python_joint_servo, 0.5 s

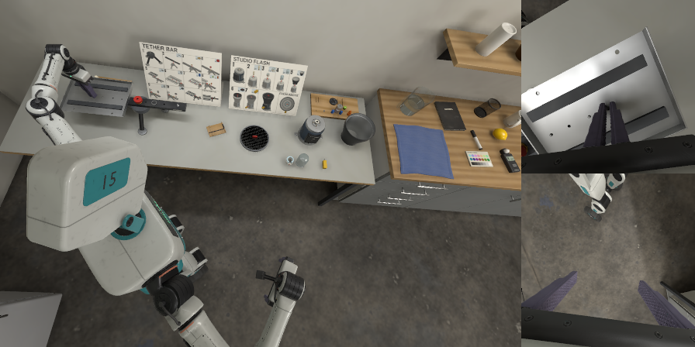R joints 119 90 -100 117 -81 107 -86, 329 -430 253, 0 0 -100, 90 43 0, 128. L joints 75 98 -85 41 98 -86 -28, 170 815 142, 0 0 -100, -49 87 0, 9. Torso joints 388. Base. Camera 234 -269 1218, 31 20 -93, 77 -63 12
right.servo_j([2.083, 1.570, -1.740, 2.050, -1.408, 1.872, -1.509])
right.gripper.move(0.128)
left.servo_j([1.316, 1.716, -1.476, 0.712, 1.716, -1.494, -0.492])
left.gripper.move(0.009)
torso.move(0.388)
base.move(0.000, 0.000, 0.000)

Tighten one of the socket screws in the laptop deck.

right.servo_j([2.083, 1.570, -1.740, 2.051, -1.407, 1.873, -1.508])
left.servo_j([1.295, 1.712, -1.468, 0.709, 1.720, -1.493, -1.574])
left.gripper.move(0.000)
